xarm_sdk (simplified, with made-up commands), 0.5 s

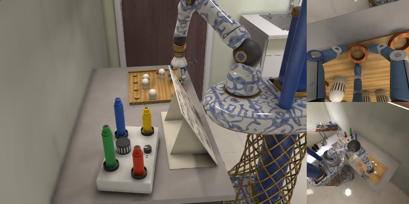R 275 -412 827, 0 0 -100, 68 74 0, 56, tips 0 -36 146, 31 18 146, -31 18 147. Base. Camera 494 1039 1552, -4 -86 -51, -100 6 -3
arm.set_servo_cartesian([275.5, -411.8, 827.1, 180.0, 0.3, 137.5])
arm.set_gripper_position(333)
arm.move_thumb(0.0, -35.6, 146.1)
arm.move_index(30.9, 17.9, 146.5)
arm.move_middle(-31.5, 18.0, 146.6)
base.move(0.0, 0.0, 0.0)

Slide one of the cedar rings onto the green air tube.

arm.set_servo_cartesian([275.9, -412.0, 823.7, 180.0, 0.4, 137.6])
arm.set_gripper_position(283)
arm.move_thumb(0.0, -31.6, 146.1)
arm.move_index(26.9, 15.9, 146.4)
arm.move_middle(-27.5, 16.0, 146.6)
base.move(0.1, -0.1, 0.0)
